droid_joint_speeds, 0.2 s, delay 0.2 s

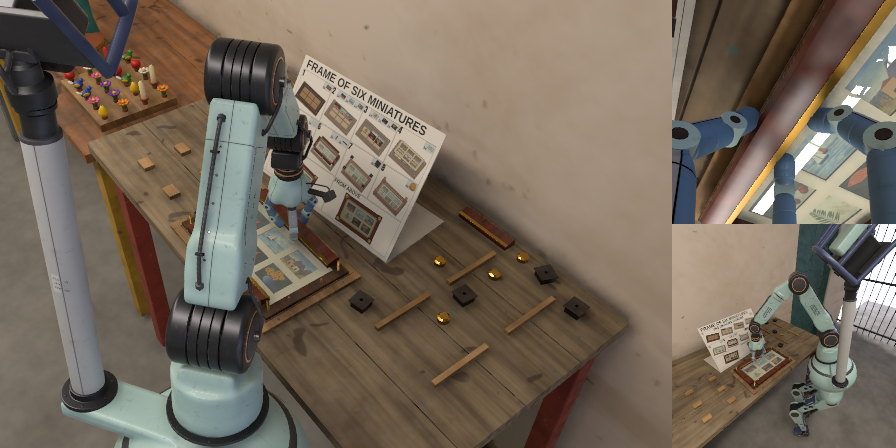R joints -9 20 115 -3 34 -136, 414 63 36, 1 -1 -100, -84 54 -1, 41, tips 0 -30 147, 25 14 146, -23 14 146. Torso joints 220. Base. Camera -587 -374 1075, 69 23 -69, 33 -94 1

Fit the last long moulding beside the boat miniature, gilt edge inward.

[0.00, 0.00, 0.00, 0.00, 0.00, 0.00, 0.65, 0.000, -0.016, 0.001, 0.017, 0.010, 0.001, -0.017, 0.010, 0.001, 0.000, 0.000, 0.000, 0.00]
